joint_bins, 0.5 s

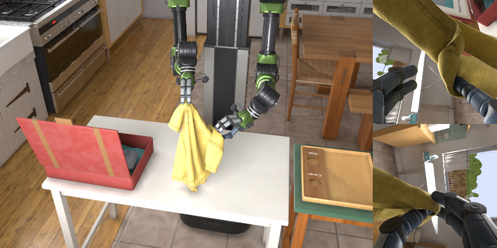R joints -19 15 117 -3 -96 9, 671 -46 456, 95 17 -24, 25 -1 97, 0, tips 0 -5 146, 12 3 147, -12 4 148. L joints 4 14 94 35 -92 -39, 660 87 321, 63 -74 -25, -35 2 -94, 49, tips 0 33 145, 12 -32 147, -12 -32 146. Torso joints 767. Base. Camera 1936 265 1232, -80 -20 -56, -23 97 -1

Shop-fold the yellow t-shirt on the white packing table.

128 128 128 128 128 128 0 128 128 128 128 128 128 128 128 128 143 118 145 137 111 125 101 128 128 128 128 128 128 128 128 128 128 128 128 128
